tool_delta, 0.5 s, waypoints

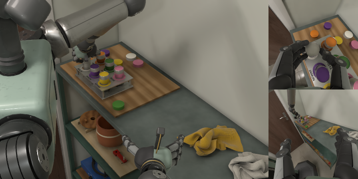R 32 805 883, 3 30 95, 99 13 -7, 126, tips 0 -75 145, 23 74 147, 0 74 147, -23 74 147. L -233 994 1662, -10 71 70, 99 2 12, 37, tips 0 26 145, 23 -21 146, 0 -29 147, -23 -22 146. Base. Camera 1122, -1 58 81, 100 2 0

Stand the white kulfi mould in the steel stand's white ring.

R500500500500500500500 L482500518500500500485t500495499i500500500m500509498r500500500 B500500500
